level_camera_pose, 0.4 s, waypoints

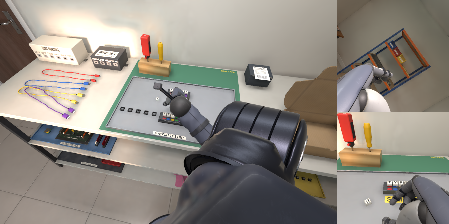R -5 545 520, -45 82 35, 50 -10 86, 13, tips 15 27 124, 15 67 126, 7 43 73, -10 41 65, -22 39 59. L -600 83 15, -61 -13 78, 79 3 62, 96, tips 15 12 123, 21 -106 124, 4 -106 125, -13 -107 122, -28 -104 102. Base. Head -52 50. Camera 1480, 0 77 64, 100 0 0
R499636380455582535550490586013t500500500i500500500m500500500r500500500l500500500 L350521254439487578579503562096t500500500i500500500m500500500r500500500l500500500 B500500500 E500500

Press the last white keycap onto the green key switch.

R491637392472582549584497554013m500501501r500499501
